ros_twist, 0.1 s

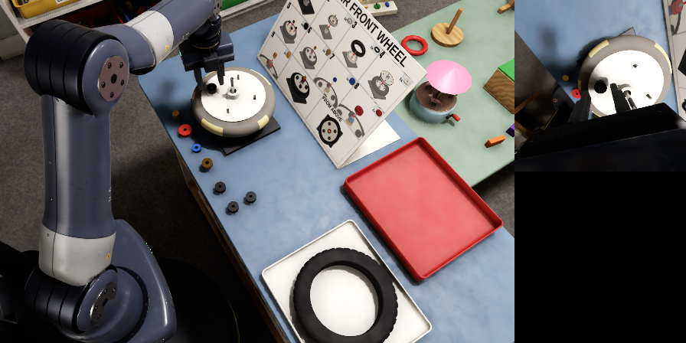R 477 332 123, -1 0 -100, 98 -20 -1, 39. Base. Camera 249 -266 843, 24 41 -88, 86 -51 0

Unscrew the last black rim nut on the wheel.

twist: {linear: {x: 0.000, y: -0.001, z: -0.055}, angular: {x: 0.00, y: 0.00, z: 0.00}}
gripper: {position: 0.039}
cmd_vel: {linear: {x: 0.000, y: 0.000}, angular: {z: 0.00}}
